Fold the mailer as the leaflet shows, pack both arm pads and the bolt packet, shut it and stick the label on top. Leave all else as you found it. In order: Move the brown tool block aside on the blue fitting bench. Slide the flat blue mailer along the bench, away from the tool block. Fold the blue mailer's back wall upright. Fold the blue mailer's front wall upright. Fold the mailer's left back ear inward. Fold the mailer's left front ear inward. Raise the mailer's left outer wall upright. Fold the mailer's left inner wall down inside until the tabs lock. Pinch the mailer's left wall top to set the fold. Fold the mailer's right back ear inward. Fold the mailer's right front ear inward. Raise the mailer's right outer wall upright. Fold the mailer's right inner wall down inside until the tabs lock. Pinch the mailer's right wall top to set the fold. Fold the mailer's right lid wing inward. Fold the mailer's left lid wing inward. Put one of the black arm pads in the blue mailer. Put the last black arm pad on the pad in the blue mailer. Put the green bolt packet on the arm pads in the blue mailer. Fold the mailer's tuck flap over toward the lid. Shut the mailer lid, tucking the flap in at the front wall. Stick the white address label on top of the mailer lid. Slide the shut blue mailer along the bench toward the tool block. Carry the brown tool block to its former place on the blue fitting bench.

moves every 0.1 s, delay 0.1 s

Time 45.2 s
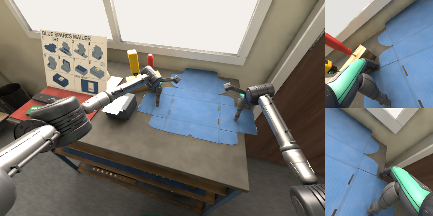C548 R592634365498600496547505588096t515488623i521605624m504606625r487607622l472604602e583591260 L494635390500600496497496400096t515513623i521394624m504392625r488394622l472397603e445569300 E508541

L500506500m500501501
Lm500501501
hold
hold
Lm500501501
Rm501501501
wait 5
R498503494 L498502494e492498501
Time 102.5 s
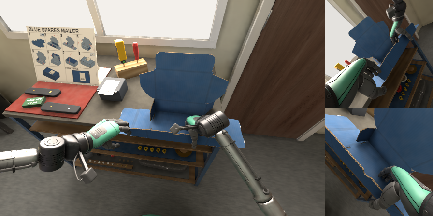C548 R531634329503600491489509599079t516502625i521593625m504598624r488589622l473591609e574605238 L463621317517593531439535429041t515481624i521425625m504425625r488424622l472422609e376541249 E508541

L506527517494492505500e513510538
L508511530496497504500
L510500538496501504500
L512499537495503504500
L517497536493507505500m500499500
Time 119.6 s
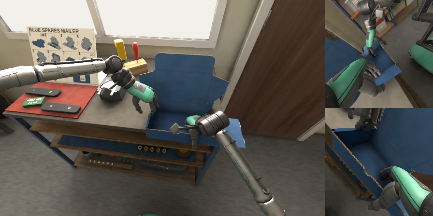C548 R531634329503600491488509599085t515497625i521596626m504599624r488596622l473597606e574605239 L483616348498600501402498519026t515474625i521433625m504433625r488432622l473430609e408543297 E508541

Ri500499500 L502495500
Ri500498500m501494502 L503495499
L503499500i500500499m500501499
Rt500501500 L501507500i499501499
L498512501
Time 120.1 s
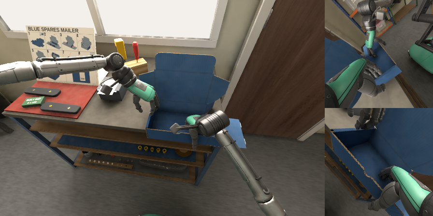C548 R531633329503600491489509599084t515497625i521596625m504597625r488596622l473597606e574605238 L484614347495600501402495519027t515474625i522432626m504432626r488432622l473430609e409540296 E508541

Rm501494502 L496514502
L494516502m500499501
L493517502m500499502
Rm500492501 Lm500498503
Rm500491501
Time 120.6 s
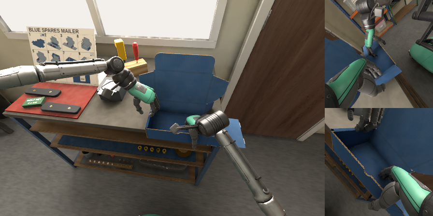C548 R531633329503600491488509599084t515498625i521596625m505599625r488596622l473597606e574605239 L483616347497600502402497519026t515474625i521433625m504434623r488432622l473430609e408542297 E508541

Lm500498504
Rm500491501 L495511502i500499500
Rm500490501 L498504501m500498505
L500498501m500497505
L501493501e501491501
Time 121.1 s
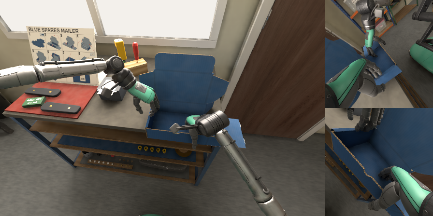C548 R531633329503600491488509599083t515498625i521596625m504597625r488596622l473597606e574605238 L483616347497600502402497519026t515474625i521432625m504434624r488432622l473430609e408542296 E508541

L500486501
L499478501m499499500
L498480500m500501498
Lm500502497
Rm500491502
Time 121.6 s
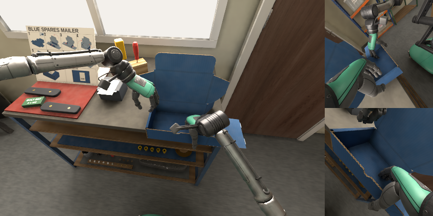C548 R531633329503600491488509599083t515498624i521596625m504596625r488596622l473597606e574605238 L483608347495600501402495519027t515474625i521432625m504431627r488432622l473430609e407538296 E508541

Rt499500500 L500501501
Lm500499500r500499500l500499500
R501501496i500494500m500491501r500494500l500495502 L509501501501499500500t500506500i500494500m500494500r500494500l500494500
R502487495i500489500m500487500r500489500l500490503 L522502502503499499500t500507500i500493500m500492500r500492500l500492500
R503469497i500488500m500489499r500489500 L535503503506498498500i500494500e515498509
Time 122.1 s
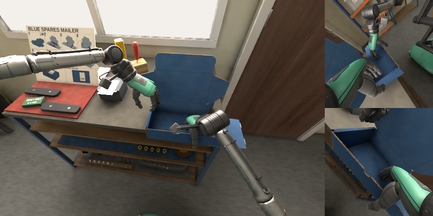C548 R531633327503599489488511599078t515498624i521592626m504590626r488593622l473594607e574605238 L485608347495600502402495518032t515477625i521429625m504429625r487429622l473427609e408538296 E508541

R502455498i500489500m500489499r500488500l500490501 L542503504507497498500t500503500e520497511
R506452499500500501500t501500500i500489500m500495500r500489500l500495500 L543508503507497498500e523500512
R513454501501499503500i500495500m500495500r500495500l500496500 L540517503507497498500e524506511
R526468506503499508500t500501500i501500500m501500500r500497500l500495500 L529529502505498498500e520513508
R539485512505498513500t500515501i500495499m500496499 L514539501e514519504
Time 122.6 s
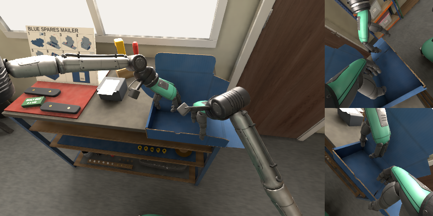C548 R535610327500599490487510599064t515498624i521577626m504578625r488577622l473582609e575603244 L506613349498599513401496513041t515481625i521425625m504425625r487424622l473422609e418538301 E508541

R548499515506498516500t500502500i500498500m500498500l500498500 L503545499e510523502
R551502516507498517500t500505499i500498500r500499500l500499500 L500542500
R552502516508498517500t500506499 L499534500
R551502517508498517500t500511500 L498523500
R548503520507497516500t500504500i500499500m500499500 L497516500
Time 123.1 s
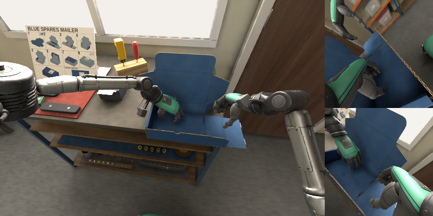C549 R559608335472596501482494598052t515509624i521575625m504576625r488576622l473578609e584602237 L507632349499599514401497513041t515481625i521425625m504425625r487424622l473422609e424548302 E508541

R544505526507496516500t501515499i500492499m500495499 L496513500
R533505535506494513500t500503500i499500500m500499500 L494514500
R518507545505492510500t500504500i500501500
R504507550503492506500i500505500 Li501498501
R495507550502492504500i500502500m500501500
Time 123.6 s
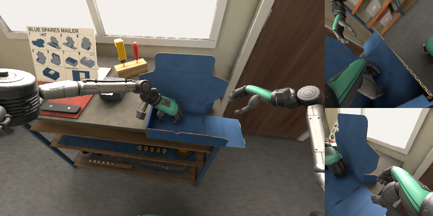C548 R575610353449586506475478594041t515518624i521574625m504574625r488576622l473578609e587597247 L507634350501599514401499513041t515481625i520426624m504425625r487424622l473422609e424552302 E508541

R484505542502495502500m500501500 Li501498502
R471505531
R466508522
R469512518500500499500
R479520512 Li501498501
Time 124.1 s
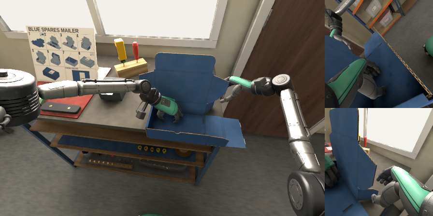C548 R564613370446584505471476592042t515518624i521575625m504575625r488576622l473578609e582588265 L507634350502599514401500513041t515481625i521426625m504425625r487424622l473422609e424552302 E508541

R490530505e496499501 Li501498501
R499532499499502499500e501503495
R505528494497505497500
R507520489494508495500
R510509486492511493500
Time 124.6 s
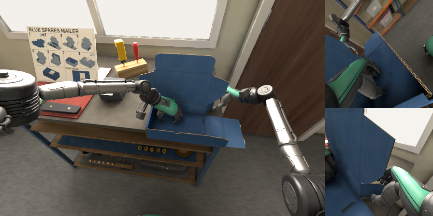C548 R561627370448585505474479594042t515518624i521575625m504575625r488576622l473578609e579589265 L507634350502599514401500513041t515481625i521426625m504425625r487424622l473422609e424552302 E508541

R511502484491513492500 Li501497501
R509501483490514492500
R507501482490514493500
R505502482491514493500
R502501479491514493500
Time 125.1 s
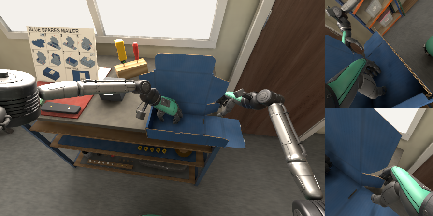C548 R566628360461592501496497600042t515518624i521575625m504575625r488576622l473578609e583596254 L507634350502599514401500513041t515481625i521425625m504425625r487424622l473422609e424552302 E508541

R500501475492514492500 Li500497501
R495501472494510493500
R489501469498505494500
R481500471501501496500
R475500475504500498500
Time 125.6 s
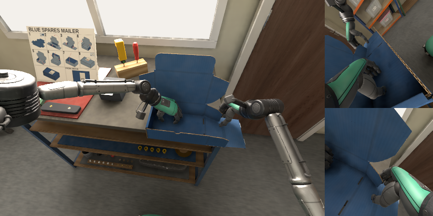C548 R564628345473596499514504599042t515518624i521576625m504575625r488576622l473578609e584601242 L507634350502599514401500513041t515481625i521425625m504425625r487424622l473422609e424552302 E508541

R470501483506499501500
R466501490509499504500 Li501497502
R466501499511499508500i501499500
R469501508511499512500
R473502515511501514500i501499500
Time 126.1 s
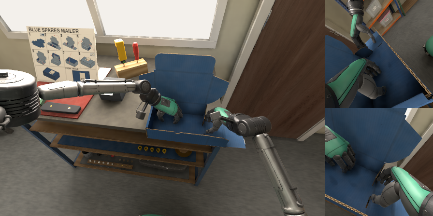C548 R548628340467593514513490599042t515518624i521575625m504575625r488576622l473578609e578606229 L507634350502599514401500513041t515481625i521425626m504425625r487424622l473422609e424552302 E508541

R477501521510504514500e484504500
R481501522508507513500e490502504 Li501496500
R486501522506507510500e496500508
R491502516504505507500e498500506
R496501509i499501500e499500504
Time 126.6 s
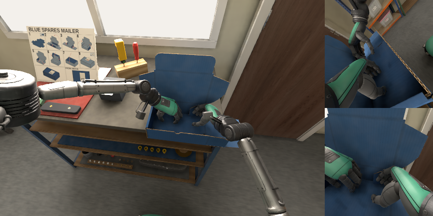C548 R537628350450581530524480595041t515518624i522574625m504574625r488576622l473578609e572607229 L507634350502599514401500513042t515481625i521425625m504425625r487424622l473422609e424552302 E508541

R502499500499499498500
R508497491496495494500
R514493484494493491500m501502501 Li502497501
R517491480493493489500
R517484480492494489500m500501500
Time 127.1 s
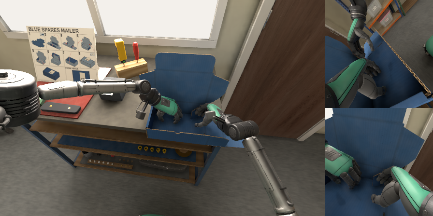C548 R541626345455586525518482597042t515518624i521575625m504575625r488576622l473578609e577606229 L507634350502599514401500513042t515481625i521424625m504425625r487424622l473422609e424552302 E508541

R518475482491497489500
R516471486492499490500 Li501497502
R513476489493500492500
R509485494495501495500
R505494498m500499500
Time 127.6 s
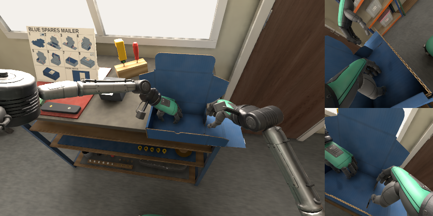C548 R549614336469594512513491599042t515518624i521575625m504576625r488576622l473578609e586603231 L507634350502599514401500512041t515481625i521425626m504425625r487424622l473422609e424552302 E508541

R501499501499500499500
hold
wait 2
Li500496500
R500502503
hold
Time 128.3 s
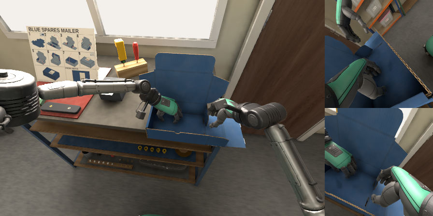C548 R549613336470595511513492599042t515518624i521575625m504575625r488576622l473578609e586602232 L507634350502599514401500513041t515481625i521425626m504425625r487424622l473422609e424552302 E508541

Li501497501
hold
hold
R505501492503495498500
R510502482507491495500 Li501497502
R513502475509488493500
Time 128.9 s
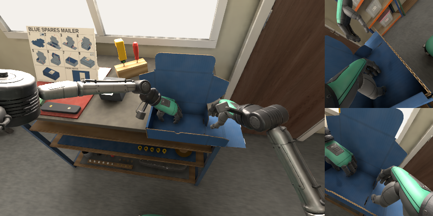C548 R550613334472595513509489599042t515518624i521575625m504575625r488576622l473578609e587602230 L507634350502599514401500513042t515481625i521425625m504425625r487424622l473422609e424552302 E508541

R514501474510487492500
R515501473510486492500
R514502473510486492500
R514502473510486492500
R514503473510486492500
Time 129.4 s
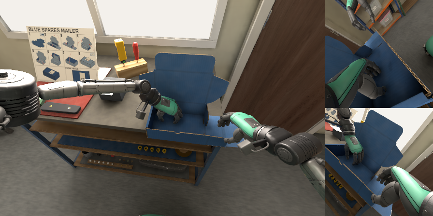C548 R558614320481595525482472594042t515518624i521575625m504575625r488576622l473578609e601594210 L507634350502599514401500513041t515481625i521425626m504425625r487424622l473422609e424552302 E508541

R515503473510486493500
R514504473509487493500
R512514475505492492500 Li502496501
R508526479501498492500
R503537488496505493500
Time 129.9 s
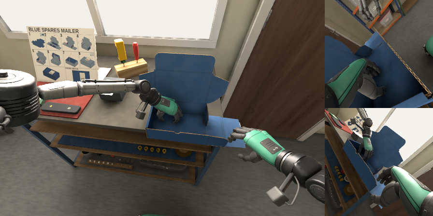C548 R565617306489593536460463584042t515518624i521575625m504575625r488576622l473578609e612576193 L507634350502599514401500513041t515481625i521425626m504425625r487424622l473422609e424552302 E508541

R499540499492509494500
R498528516492508496500
R499512531494504498500 Li501497500
R500502540495500498500e499520543
R499500541495497498500m500501500e502515548
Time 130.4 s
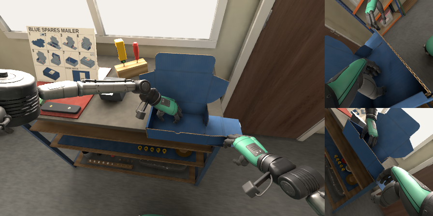C548 R565631311499596527466474590041t515518624i521575625m504574625r488576622l473578609e602588195 L507634350502599514401500512042t515481625i521424625m504425625r487424622l473422609e424552302 E508541

R494498540492492497500e505509555
R488497537490488496500
R483494532491485496500 Li501497502
R480493525493483497500
R479492518493482499500
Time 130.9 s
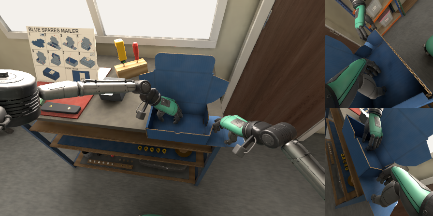C548 R560629328502599513448490585042t515518624i521575625m504575625r488576622l473578609e603593223 L507634350502599514401500513042t515482625i521425625m504425625r487424622l473422609e424552302 E508541

R480493513494482500500i501501500
R481494508495482500500
R483496505495481500500
R485496503495481500500
R485496502496481499500
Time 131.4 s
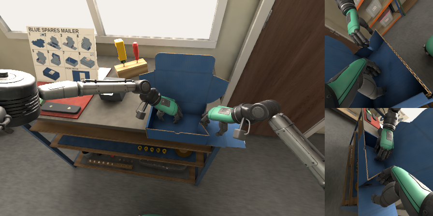C548 R550626333500600503423498564042t515518624i521575625m504575625r488576622l473578609e602591240 L507634350502599514401500513042t515482625i521425625m504425625r487424622l473422609e424552302 E508541

R485497500497481498500
R485498498498481498500i500500501
R487498496498482498500
R487499494498482498500
R489500493499484498500
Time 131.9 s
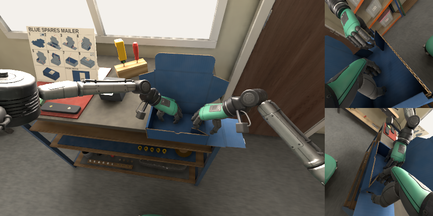C548 R543624331503600499406503535042t515518624i521575626m504575625r488576622l473578609e598588250 L507634350502599514401500513042t515482625i521425625m504425625r487424622l473422609e424552302 E508541

R491500493499487499500 Li500496501
R495500496499492499500i500501499
R499500500500498500500
R504500503500505501500
R508500506500510502500
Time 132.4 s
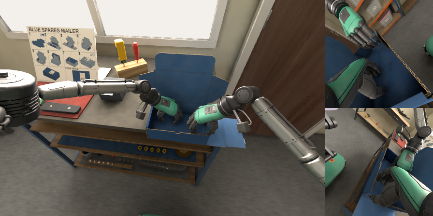C548 R540623328505600500402505521042t515518624i521575625m504575625r488576622l473578609e597588253 L507634350502599514401500513042t515482625i521425625m504425625r487424622l473422609e424552302 E508541

R511499508500514502500
R512498509501517502500 Li501497501
R513497509501518502500
R513495508501518502500i499499500
R513491506502517502500i500499500 Li502496501
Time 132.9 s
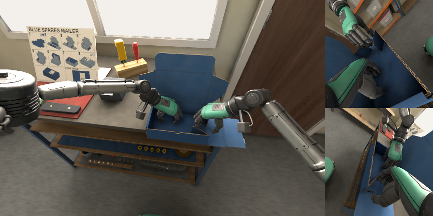C548 R546622331501600500411501546042t515518624i521576625m504575625r488576622l473578609e600588249 L507634350502599514401500513042t515482625i521425625m504425625r487424622l473422609e424552302 E508541

R513487505503517501500
R514482503503517501500
R514478501504517500500
R512479500503515500500 Li501497501
R510483500503513500500
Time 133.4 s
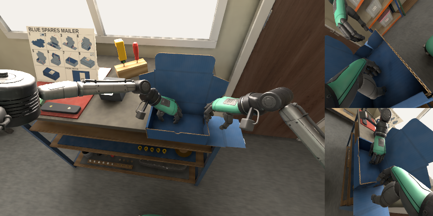C548 R552613332500600506430496571042t515518624i521575625m504575625r488576622l473578609e604588242 L507634350502599514401500513042t515482625i521425625m504425625r487424622l473422609e424552302 E508541

R507490501
hold
hold
hold
R507504493502506503500
R514506484505511505500
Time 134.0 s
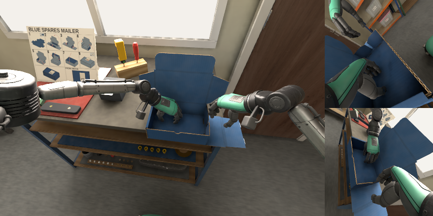C548 R555609332501600508436494577042t515518624i521575625m504575625r488576622l473578609e606587239 L507634350502599514401500513042t515482625i521425625m504425625r487424622l473422609e424552302 E508541

R519507477507514506500
R520507477508514507500e507499445
R520509477509515507500
R518510477510515507500
R516513478511514506500 Li500497501
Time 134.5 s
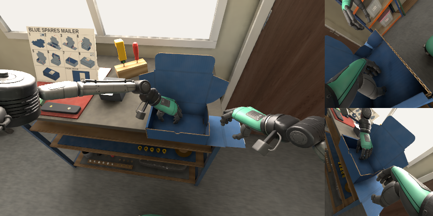C548 R563612322493597522457477587042t515518624i521575625m504575625r488576622l473578609e610587215 L507634350502599514401500513042t515482625i521425625m504425625r487424622l473422609e424552302 E508541

R515516479512512505500
R513519481513511504500
R511521483514511504500
R508523485515511503500
R507524486515510502500
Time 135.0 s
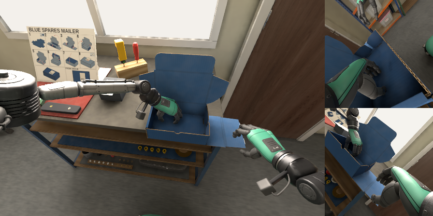C548 R570618313491590543477456587042t515518624i521575625m504575625r488576622l473578609e598587187 L507634350502599514401500513042t515482625i521425625m504425625r487424622l473422609e424552302 E508541

R506524487516509502500 Li501497502
R506524488516509502500
R506525490516509502500
R506526494517508502500 Li502497501
R505528498517507501500 Li502496500
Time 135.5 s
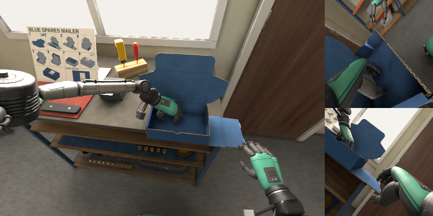C548 R574631305497572570495430571042t515518624i521575625m504575625r488576622l473578609e582588175 L507634350502599514401500513041t515482625i521425626m504425625r487424622l473422609e424552302 E508541

R505528501517507500500
R505529504518507500500
R504529507518507500500
R504528513516506499500
R505524518513505499500
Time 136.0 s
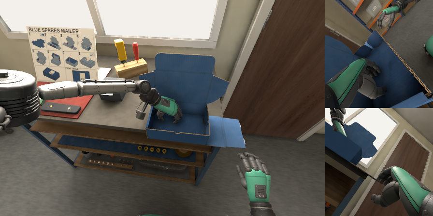C548 R577644306507546589503411546042t515518624i521575625m504575625r488576622l473578609e574598184 L507634350502599514401500512042t515482625i521425625m504425625r487424622l473422609e424552302 E508541

R504515524508503499500
R504504526502501500500
R505490523497500501500
R508478516494499502500
R507469509490497504500 Li501497502
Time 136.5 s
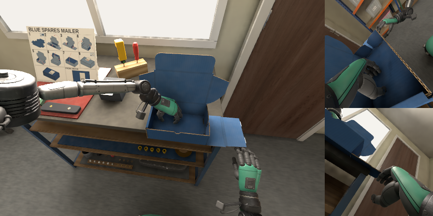C548 R580649317512535593505406534042t515518624i521575625m504575625r488576622l473578609e571605198 L507634350502599514401500513042t515482625i521425625m504425625r487424622l473422609e424552302 E508541

R504466503486495506500
R500466501484494508500
R497468502484493508500 Li500497501
R493469503485493509500i500501500
R489469503485493510500i500502500
